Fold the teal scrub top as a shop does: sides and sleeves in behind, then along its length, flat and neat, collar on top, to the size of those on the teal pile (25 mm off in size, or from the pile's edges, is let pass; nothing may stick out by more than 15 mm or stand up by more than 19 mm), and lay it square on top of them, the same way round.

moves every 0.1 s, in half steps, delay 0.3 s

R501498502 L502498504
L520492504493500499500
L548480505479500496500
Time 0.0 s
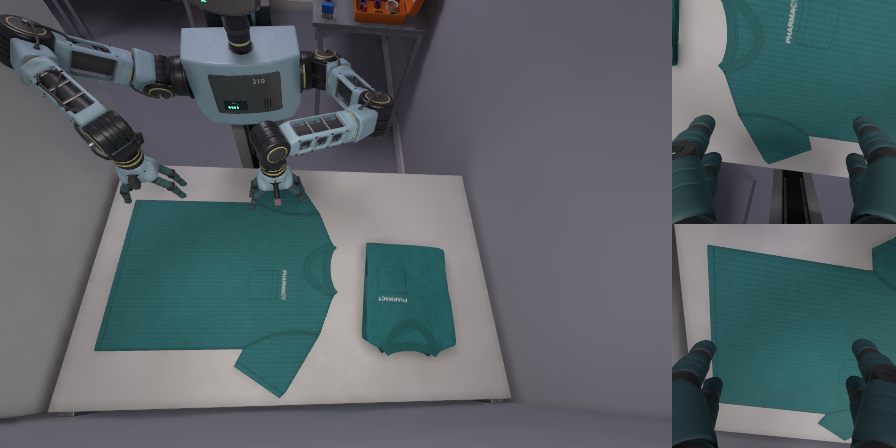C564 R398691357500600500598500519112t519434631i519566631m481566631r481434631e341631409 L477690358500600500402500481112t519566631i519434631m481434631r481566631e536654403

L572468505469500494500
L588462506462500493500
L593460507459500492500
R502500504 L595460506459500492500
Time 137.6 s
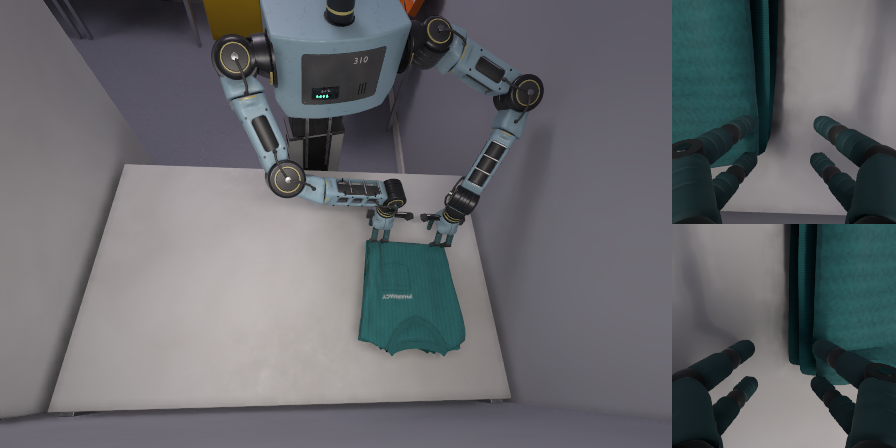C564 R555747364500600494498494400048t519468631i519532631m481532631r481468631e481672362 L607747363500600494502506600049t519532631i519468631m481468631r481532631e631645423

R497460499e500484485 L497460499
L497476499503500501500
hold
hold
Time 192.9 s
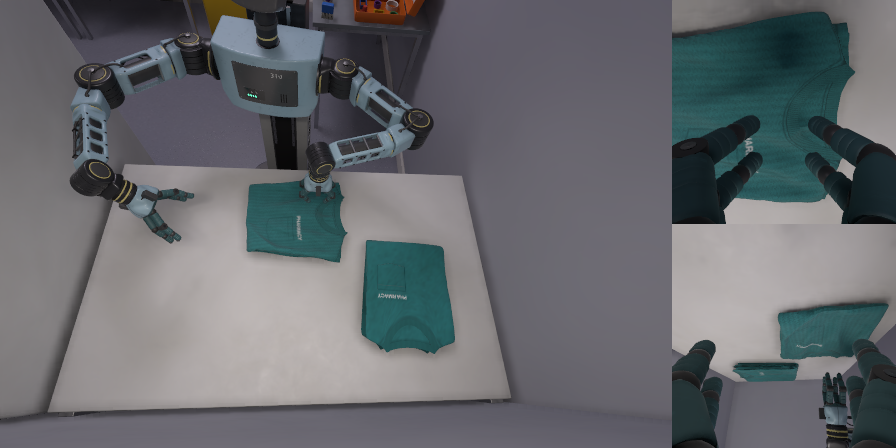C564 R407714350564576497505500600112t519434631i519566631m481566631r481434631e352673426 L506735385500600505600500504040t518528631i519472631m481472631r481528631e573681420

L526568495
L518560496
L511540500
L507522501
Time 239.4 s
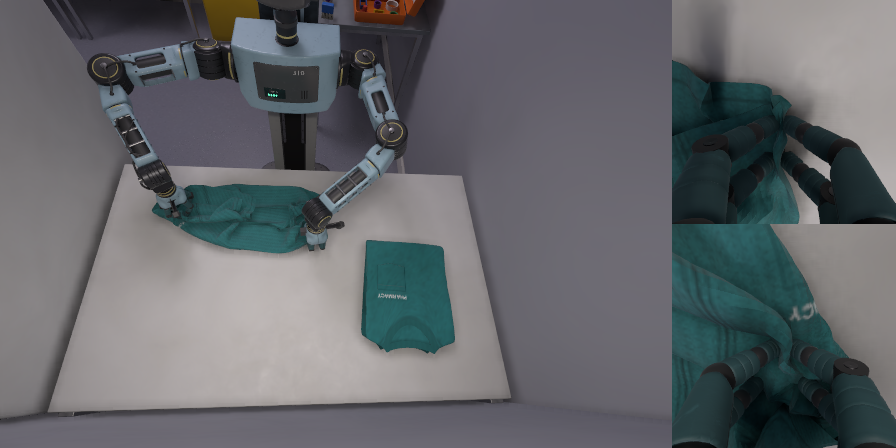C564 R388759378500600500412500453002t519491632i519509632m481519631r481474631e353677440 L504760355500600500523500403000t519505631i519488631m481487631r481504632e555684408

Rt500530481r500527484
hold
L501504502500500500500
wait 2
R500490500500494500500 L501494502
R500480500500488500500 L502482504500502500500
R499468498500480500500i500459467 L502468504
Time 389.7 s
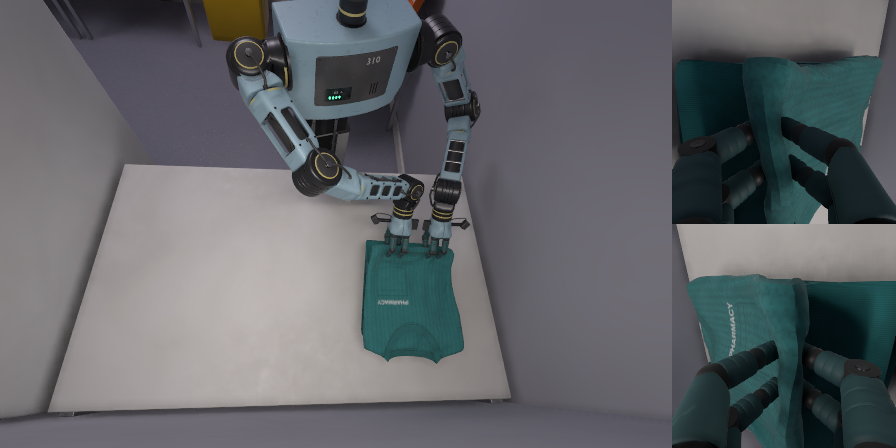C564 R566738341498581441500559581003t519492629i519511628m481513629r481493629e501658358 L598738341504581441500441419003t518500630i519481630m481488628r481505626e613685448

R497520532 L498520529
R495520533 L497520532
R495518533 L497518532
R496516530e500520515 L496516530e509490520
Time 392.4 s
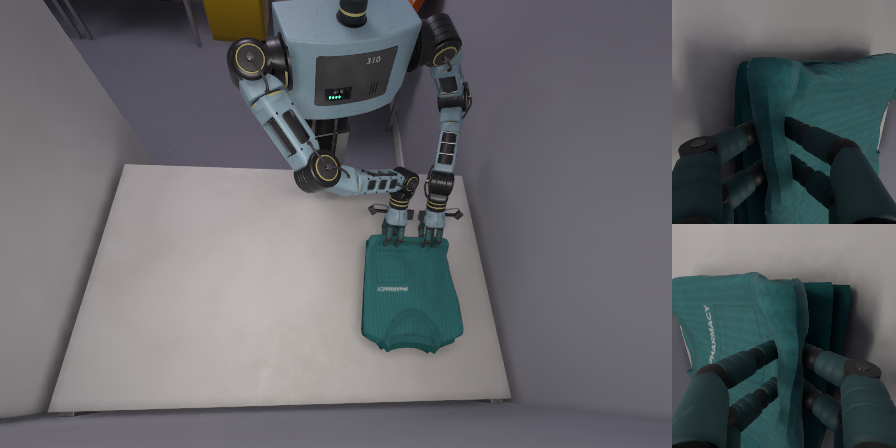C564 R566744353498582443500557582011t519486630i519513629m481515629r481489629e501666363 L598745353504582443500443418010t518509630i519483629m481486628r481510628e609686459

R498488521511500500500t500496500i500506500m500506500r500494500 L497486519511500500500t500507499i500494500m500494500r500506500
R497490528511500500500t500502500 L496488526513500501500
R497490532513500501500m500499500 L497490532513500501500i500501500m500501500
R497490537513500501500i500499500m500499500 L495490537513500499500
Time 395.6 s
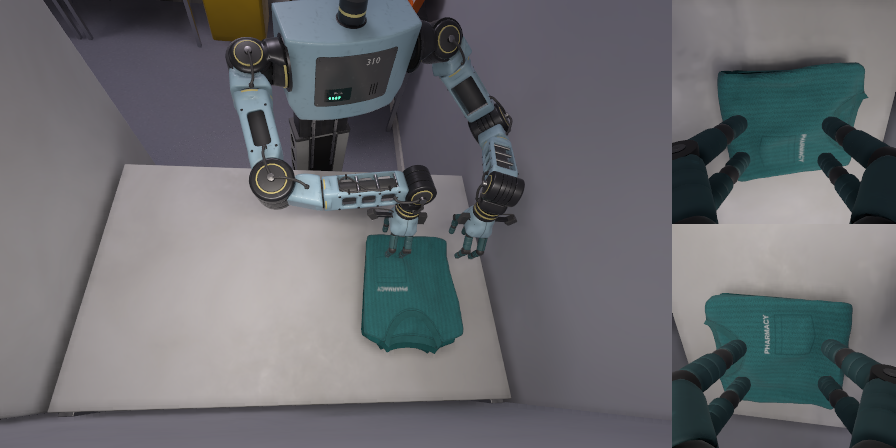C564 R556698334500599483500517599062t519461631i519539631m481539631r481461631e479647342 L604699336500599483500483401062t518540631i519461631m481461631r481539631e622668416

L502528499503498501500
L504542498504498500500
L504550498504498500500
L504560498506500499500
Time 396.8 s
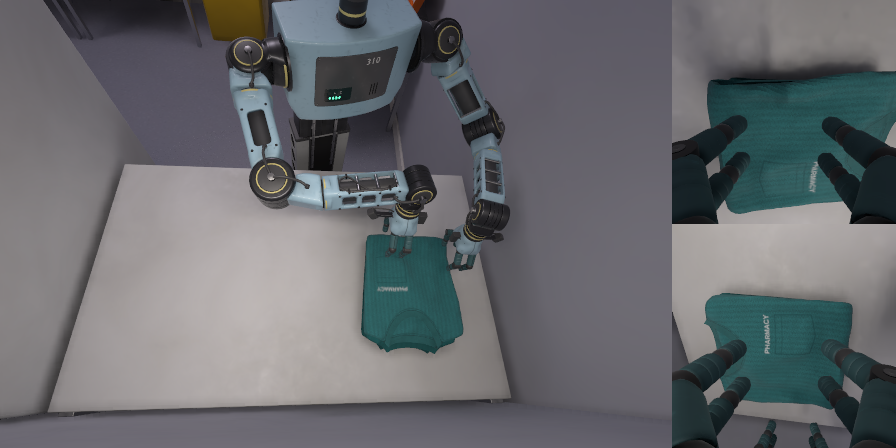C564 R556698334500598483500517598062t519461631i519539631m481539631r481461631e479647342 L606723334500600492502492400062t518540631i519461631m481461631r481539631e617672415

L507572497506498499500
L505566498506498499500
L505562496506498499500
L505554498
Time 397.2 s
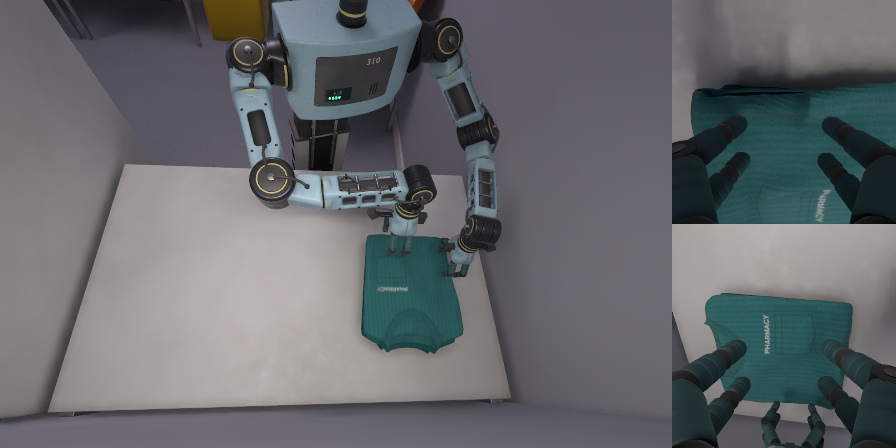C564 R556698334500598483500517598062t519461631i519539631m481539631r481461631e479647342 L608736333500600496503496400062t518540631i519461631m481461631r481539631e614674412

L504546498504500500500
L502528499502500499500
hold
hold
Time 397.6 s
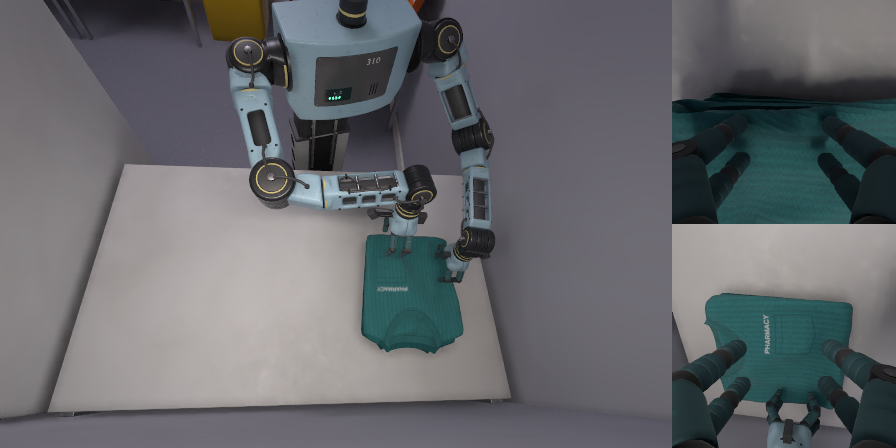C564 R556698334500598483500517598062t519461631i519539631m481539631r481461631e479647342 L609745333500600500504500400062t518540631i519461631m481461631r481539631e610675409

Lt500499501
hold
Lt501499501
hold
L499504503
L499506503
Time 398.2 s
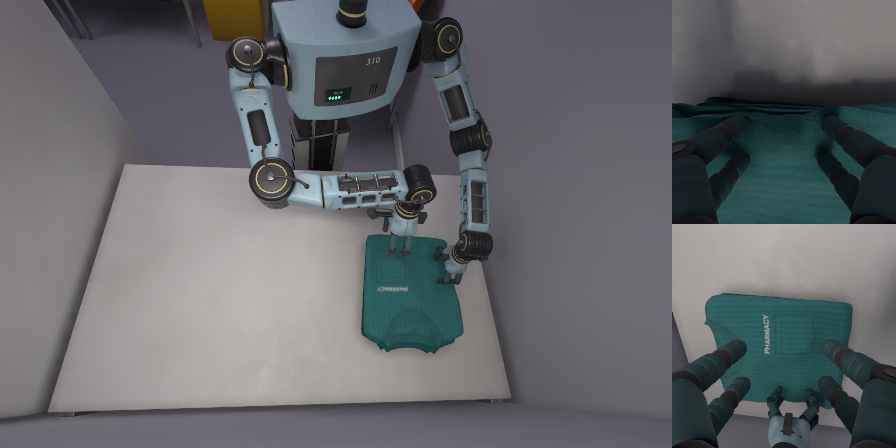C564 R556698334500598483500517598062t519461631i519539631m481539631r481461631e479647342 L609747332500600500504500400061t519539632i519461631m481461631r481539631e609675408

L497508503
L496504502
Lt500499499
hold
Lt499500499r500499500
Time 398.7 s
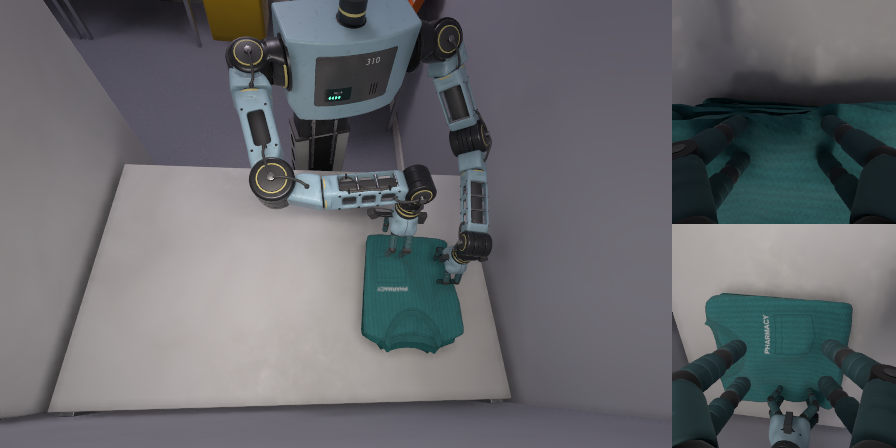C564 R556698334500598483500517598062t519461631i519539631m481539631r481461631e479647342 L609748333500600500504500400061t519539632i519461631m481461631r481539631e609675408

Lt499500500
hold
L499502503
L499504503m500501500
hold
L498504501
hold
Lr500499501
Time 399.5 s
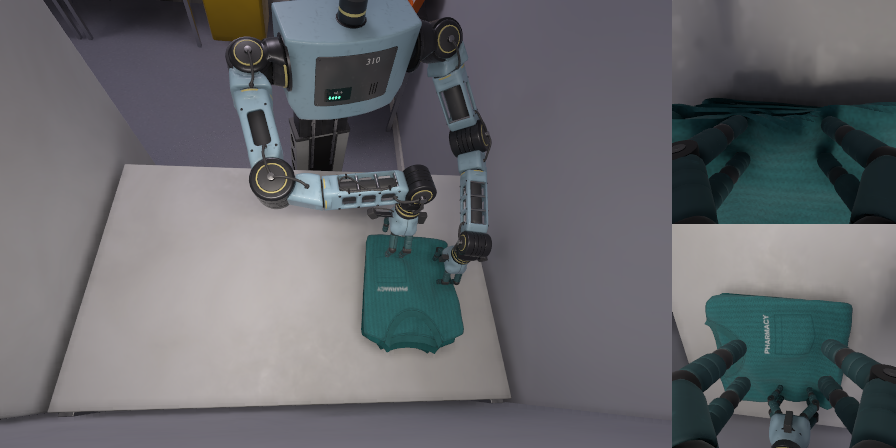C564 R556698334500598483500517598062t519461631i519539631m481539631r481461631e479647342 L609748333500600500504500400062t518539631i519461631m481461631r481539631e609675407

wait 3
Lr500499500
Lt501499501
L499504503
L499506503
L499508503
hold
hold
Lm500502500r500499499
Lt499500499
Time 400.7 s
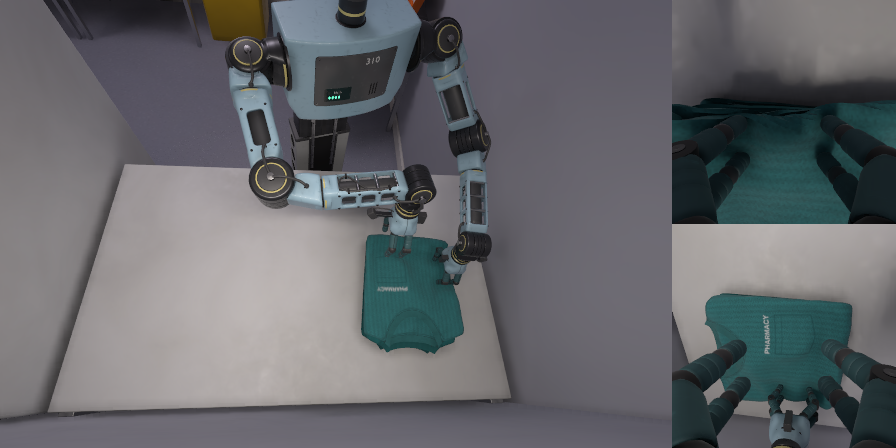C564 R556698335500598483500517598062t519461631i519539631m481539631r481461631e479647342 L609749332500600499504499400061t519538631i519461631m481461631r481539631e608675407

hold
hold
hold
hold
Lm500503501
Lt500500501
Lr500499501
hold
hold
Lm500503500
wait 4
Li500501500
hold
hold
hold
Lt501499499
Lm500503499
hold
hold
Lm500503500
Lt500500501
Lt499500501
hold
Lm500502501
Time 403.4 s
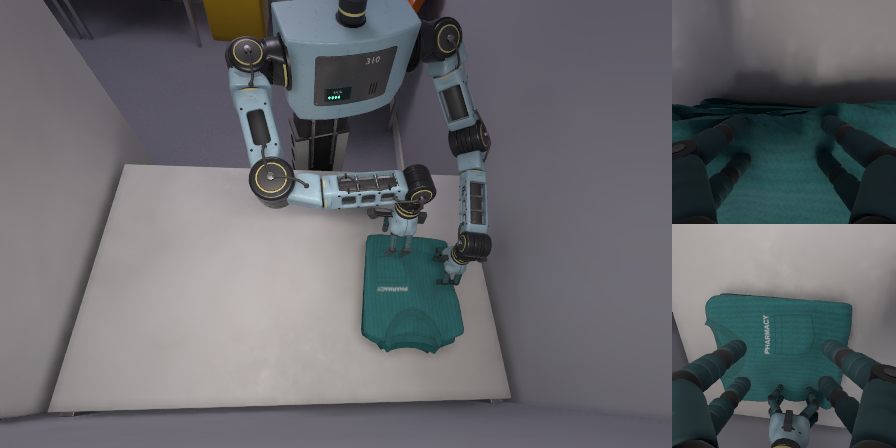C564 R556698335500598483500517598062t519461631i519539631m481539631r481461631e479647342 L609749332500600500504500400061t518539631i519461631m481462631r481539631e608675407

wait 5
Lm500501500
Lr500499499
hold
hold
hold
hold
Lr500500501
hold
Lt500499500
hold
L499498503
L499484503
L499466503e504498505
L502450504
L503438503m500499500
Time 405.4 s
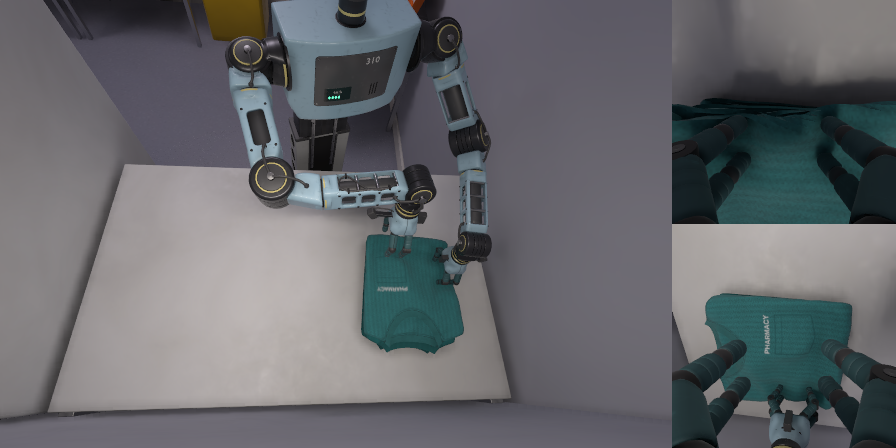C564 R556698334500598483500517598062t519461631i519539631m481539631r481461631e479647342 L609748332500600500504500400061t518539631i519461631m481462631r481539631e609675407

L505432502496500500500t500501500
L507428497494500501500i500499500
L513428490491500500500
L515428480489500500500
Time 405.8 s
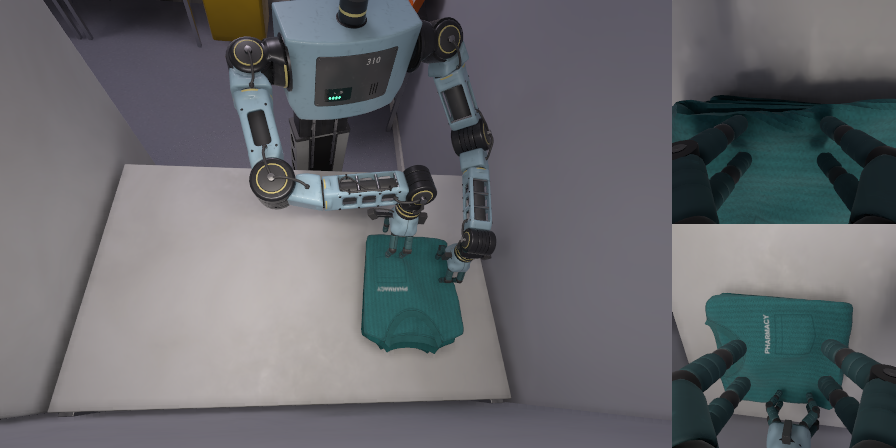C564 R556698334500598483500517598062t519461631i519539631m481539631r481461631e479647342 L610741333500600500504500400060t518538631i519462631m481462631r481539631e611674409

L519430474489500500500
L521434469489500500500
L522438466488500499500
L522444466490500498500
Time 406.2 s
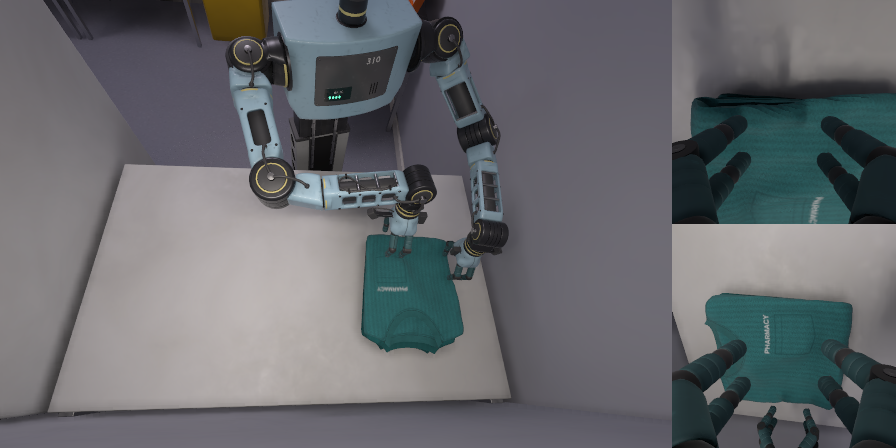C564 R556698334500598483500517598062t519461631i519539631m481539631r481461631e479647342 L612729330500600494504494400062t518539631i519461631m481462631r481539631e615671410

L520452467491500500500
L515464476
L509478485496500500500
hold
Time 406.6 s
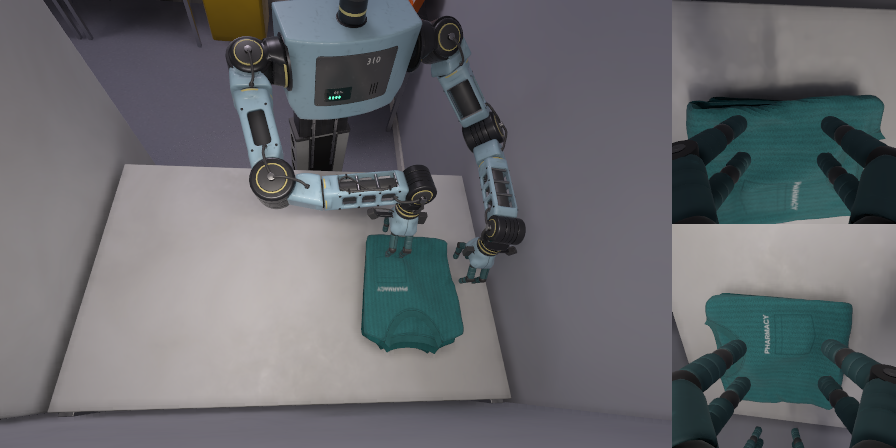C564 R556698334500598483500517598062t519461631i519539631m481539631r481461631e479647342 L616720324500599488504488401062t518539631i519461631m481462631r481539631e616667407

hold
hold
hold
hold
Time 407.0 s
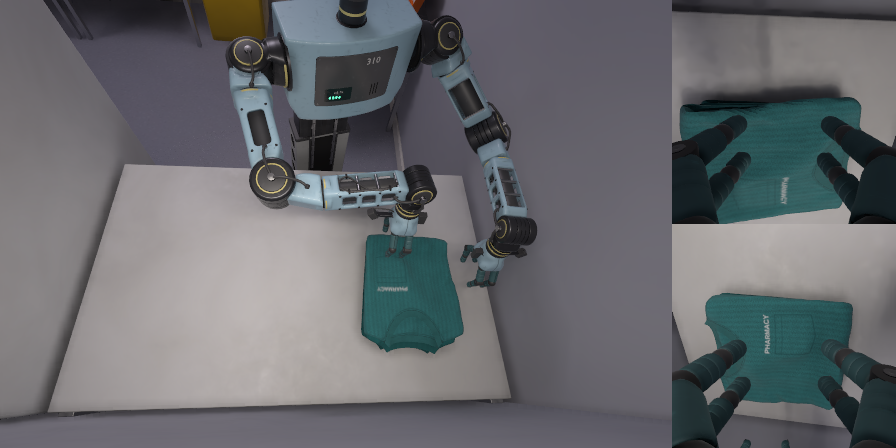C564 R556698334500598483500517598062t519461631i519539631m481539631r481461631e479647342 L618716322500599486504486401062t518539631i519461631m481462631r481539631e616666406

hold
L496500502
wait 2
B500502495
B502509483
B504518466
B505526451
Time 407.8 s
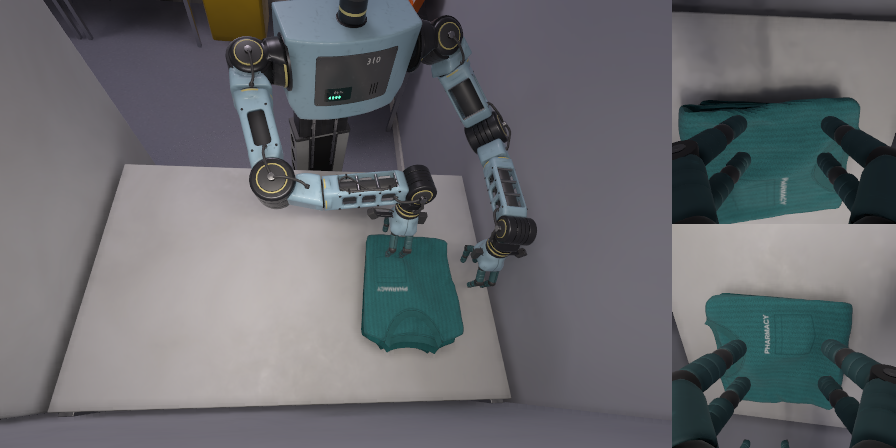C564 R556698334500598483500517598062t519461631i519539631m481539631r481461631e479647342 L618716321500599486503486401062t518539631i519461631m481462631r481539631e616666406

B506531441
B507532438
B507530442
B506525452
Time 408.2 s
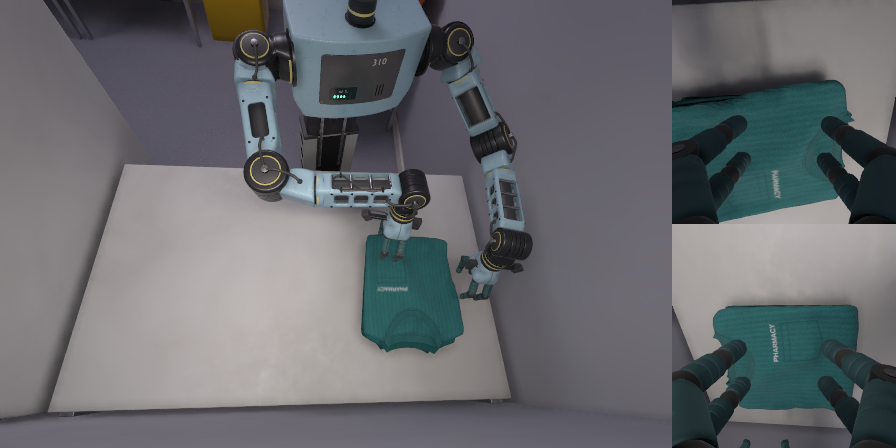C564 R551698330498598483514517598062t519461631i519539631m481539631r481461631e476647348 L610716309498599486489486402062t518539631i519461631m481462631r481539631e621666393

B504517467
B501508484
hold
hold
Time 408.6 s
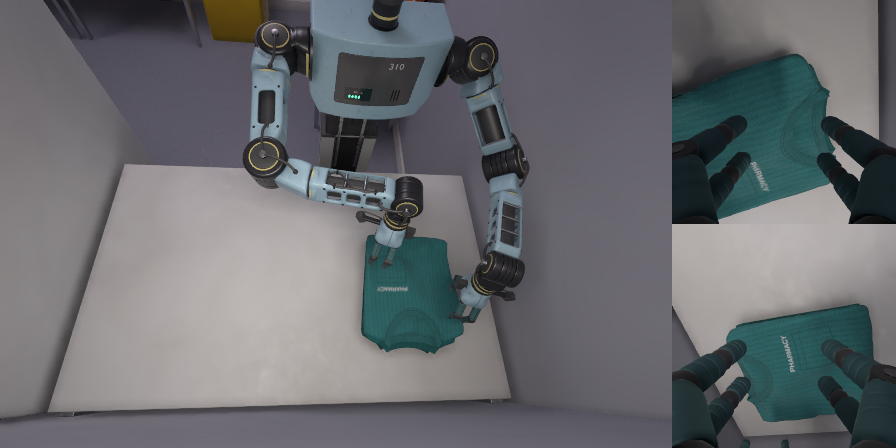C564 R546699326495598483528517594062t519461631i519539631m481539631r481461631e474647355 L602717296496599487475486404062t518539631i519461631m481462631r481539631e624666378

hold
L501500502
hold
hold
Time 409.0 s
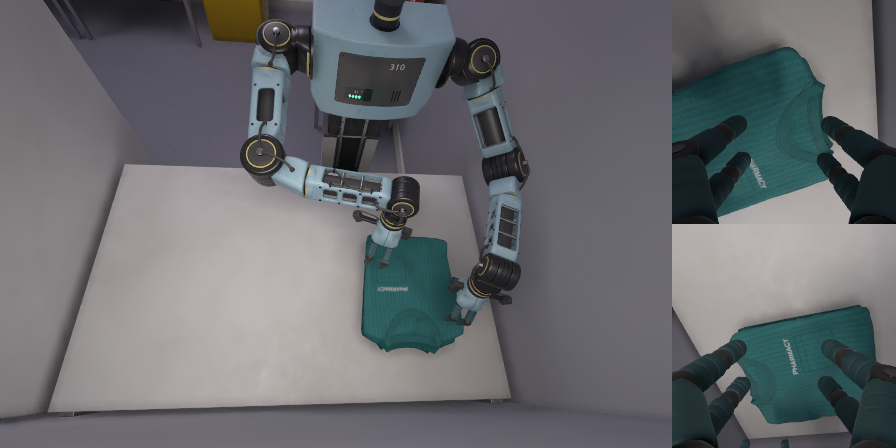C564 R545698327495598483529517594062t519461631i519539631m481539631r481461631e474647356 L600716296496599486474486404062t518539631i519461631m481462631r481539631e624666377

hold
hold
hold
hold
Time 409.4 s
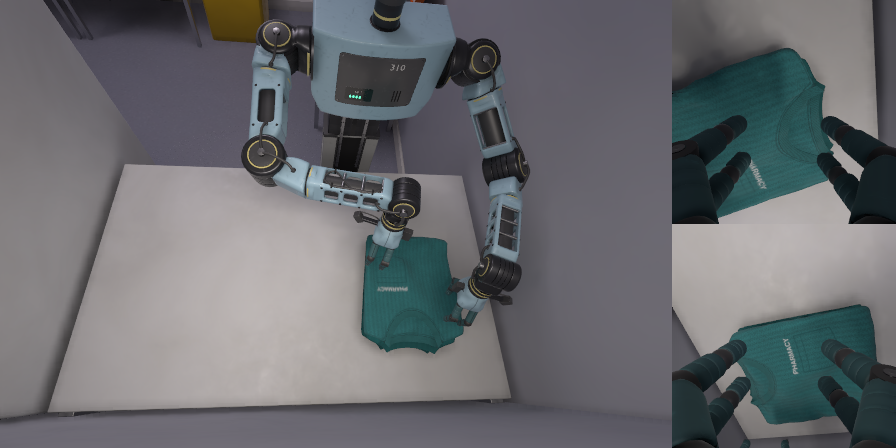C564 R545698326495598483529517594062t519461631i519539631m481539631r481461631e474647356 L601716296496599487474486404062t518539631i519461631m481462631r481539631e624666377

hold
R500500496500498500500t500491500i500509500m500509500r500491500 L516500502500496500500t500498500i500503500m500503500r500497500
R502500490498496501500t500479500i500521500m500521500r500479500 L534502502500494500500t500491499i500514499m500514499r500486499
R503500483498492501500t500476501i500525500m500526500r500475500 L553506505500490500500t500496500i500506500m500506500r500494500
R505500478497490499500i500520499r500480499 L562510505498488501500t500487498i500518497m500518497r500482497
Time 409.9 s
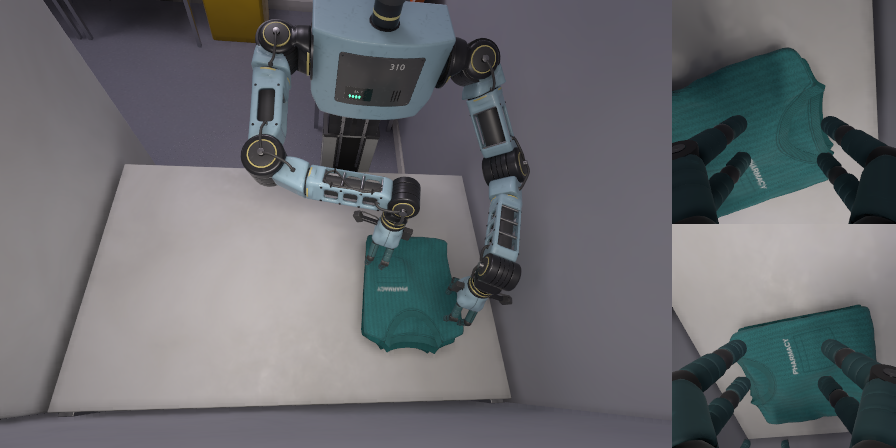C564 R545698326495598483529517594062t519461631i519539631m481539631r481461631e474647356 L601716296496599487474486404062t518539631i519461631m481462631r481539631e624666377

R507502473496490500500t500491499i500511499r500489499 L566514506497484499500t500502500i500496500m500495500r500504500
R508502470496488500500 L568518505497482499500r500506500
R508502468496488500500r500498500 L567524503499482498500
R507502466496486500500 L566530506500482500500
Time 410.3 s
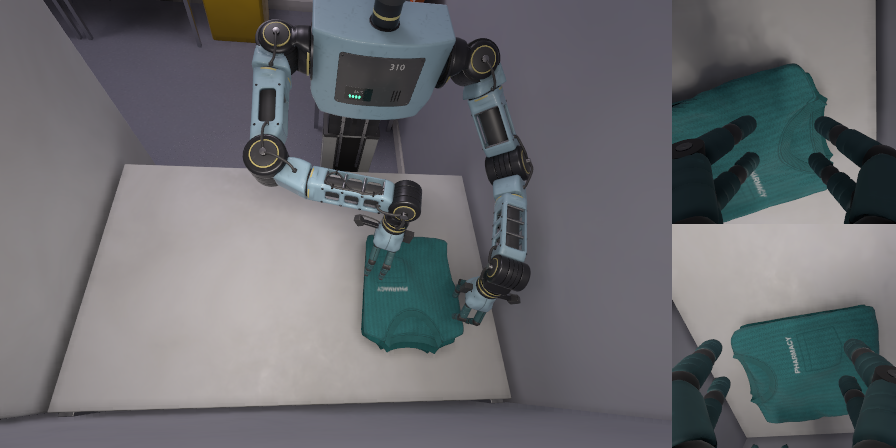C564 R546699323495598483525518595111t519436632i519563631m481564632r481437631e476646356 L609718296497599486480486403040t518530630i519473630m481474630r481527630e628666380

R508502464496486500500 L559536504500480500500
R510502463496486500500 L553540505497480499500
R510502463496486500500 L543544503497480499500
R510502463496486500500 L535546504497480499500
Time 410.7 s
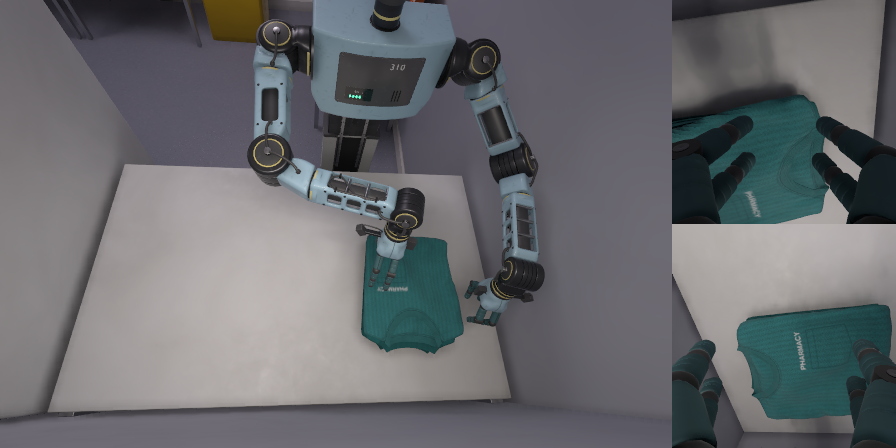C564 R548699318497598480518520596112t519434631i519566631m481566631r481434631e478646356 L620722297498599486490485402053t518535631i519466631m481465631r481535631e630666381

R508502464496486500500 L524552505
R509502465496486500500 L515556504499490498500
R507502466496486500500 L508562503
R508502468496486500500 L505564502
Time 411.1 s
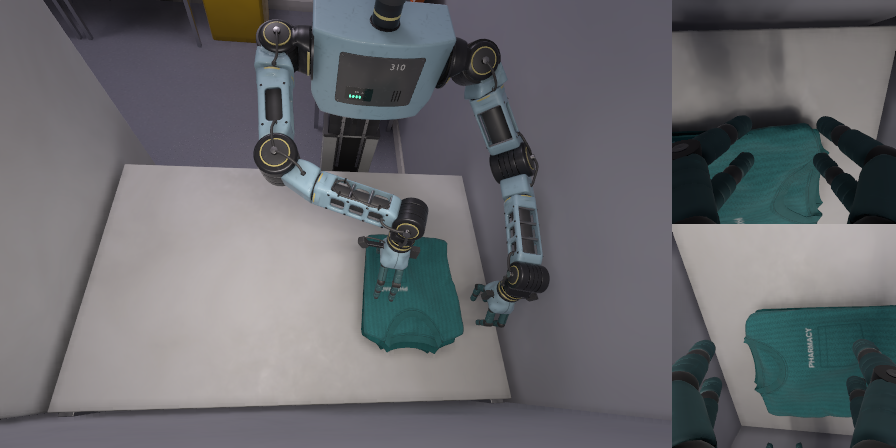C564 R550700311498598478510522597112t519434631i519566631m481566631r481434631e482645356 L628730297500599485501485401054t518535631i519465631m481465631r481535631e629667382

R507502471496488500500 L503562503
R507502473496490500500 L500556504
R506502475496490500500 L497548503
R504500480496492500500 L497540503
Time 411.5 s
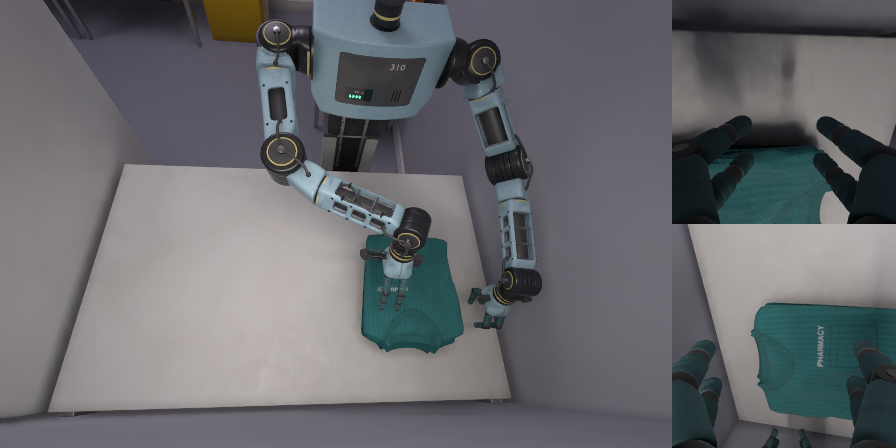C564 R552701305499597476502524597112t519434631i519566631m481566631r481434631e485644356 L630740297501599485504485401054t518535631i519465631m481465631r481535631e625668380

R501500488 L497524503
L497512503
hold
hold
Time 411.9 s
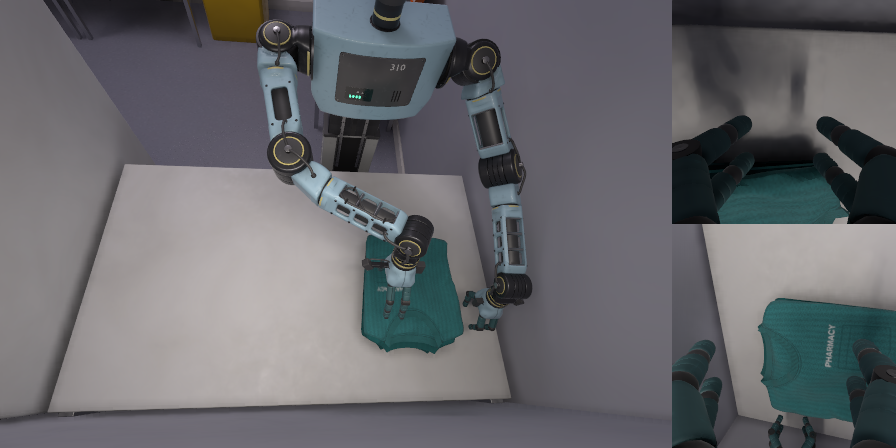C564 R553701301501597475497525597112t519434631i519566631m481566631r481434631e488644356 L630748297501599485504485401054t518535631i519465631m481465631r481535631e621669378

hold
hold
hold
hold
L498494505
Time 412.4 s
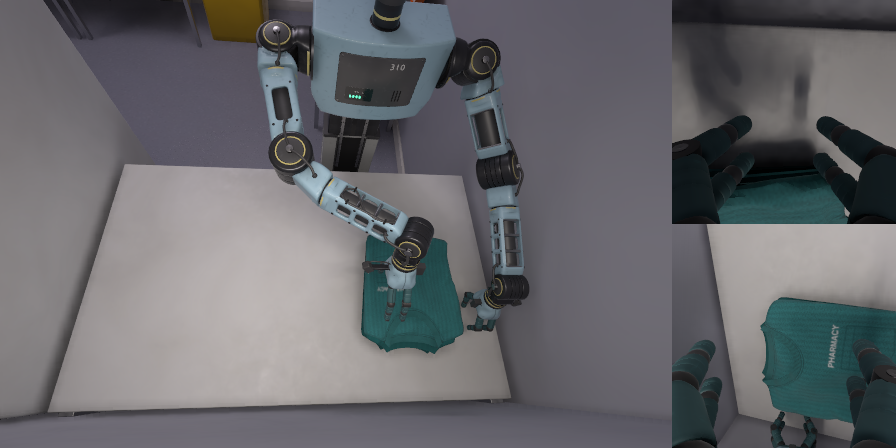C564 R553701300501597474497526596112t519434631i519566631m481566631r481434631e488644356 L630750297501599484504484401054t518535631i519465631m481465631r481535631e621669377

hold
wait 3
L493496503
L488496503
L482496504
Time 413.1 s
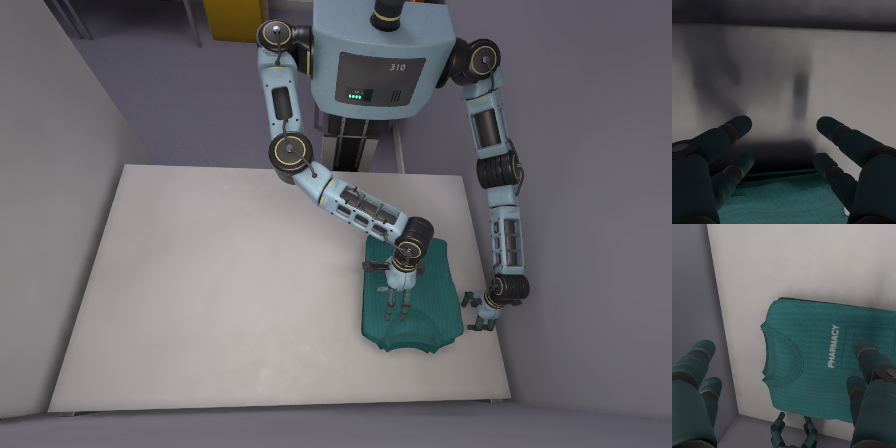C564 R553701300501597474497526596112t519434631i519566631m481566631r481434631e488644356 L630749297501599484504484401054t518535631i519465631m481465631r481535631e621669378

L479498503
L477498502
L475498502
L475496502
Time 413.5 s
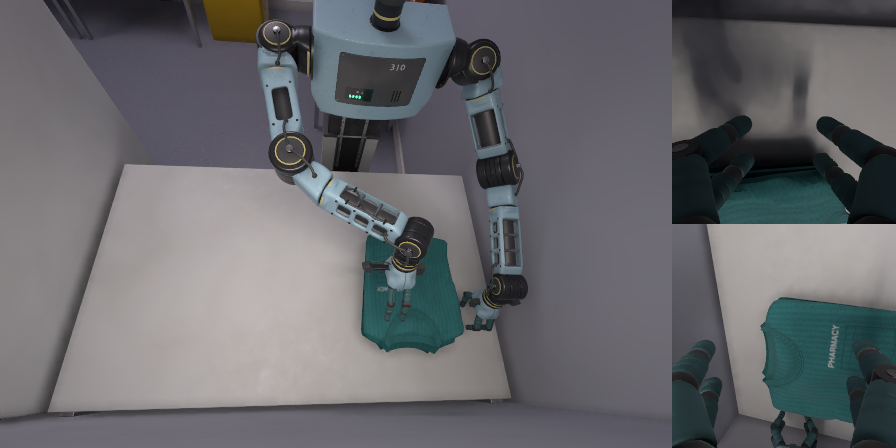C564 R553701300501597474497526596112t519434631i519566631m481566631r481434631e488644356 L628749297501599484504484401054t518535631i519465631m481465631r481535631e621669378

L476496504
L479496503
L482498504
hold
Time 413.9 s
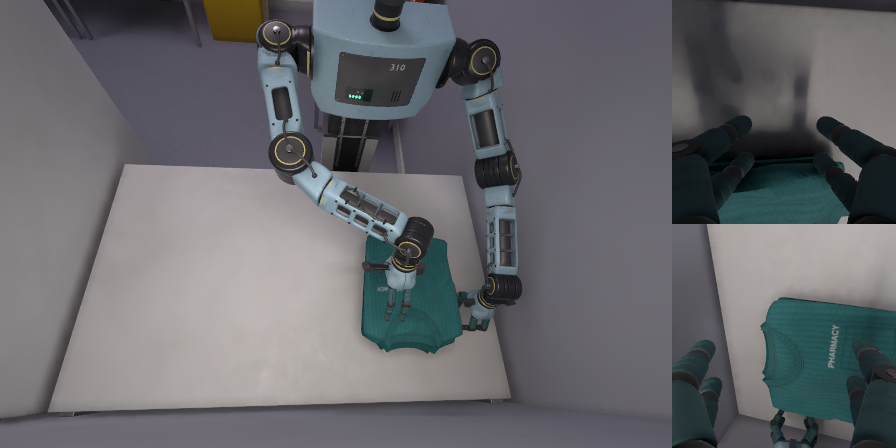C564 R553701300501597474497526596112t519434631i519566631m481566631r481434631e488644356 L624749297501599484504484401054t518535631i519465631m481465631r481535631e620670378

hold
hold
hold
hold
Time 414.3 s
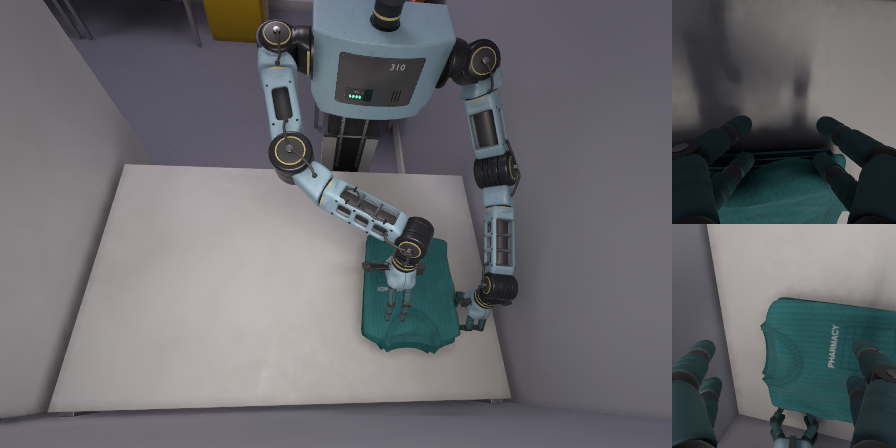C564 R553701300501597474497526596112t519434631i519566631m481566631r481434631e488644356 L622749297501599484504484401054t518535631i519465631m481465631r481535631e620670378

L497496503
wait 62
L515496504
L533494505
L535488504
R499498503 L526478504
L508456503
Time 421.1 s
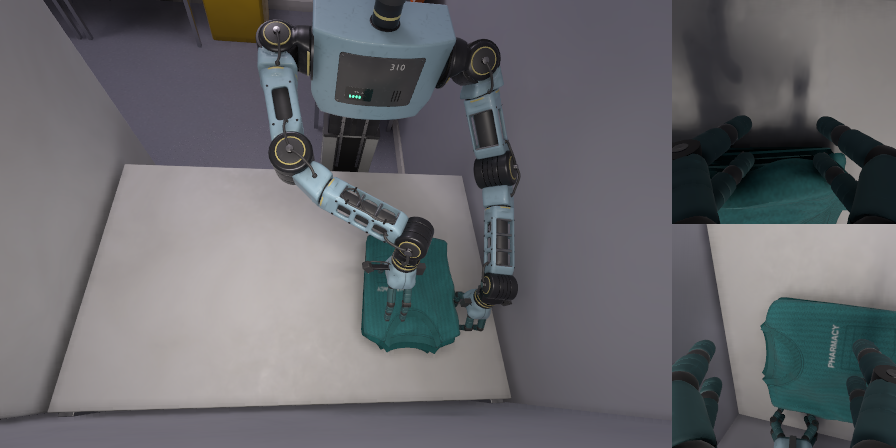C564 R553701300501597474497526596112t519434631i519566631m481566631r481434631e488644356 L623749297501599485504484401054t518535631i519465631m481465631r481535631e621670378

L493434503e524498514
L482422504
L473420503
L466424502
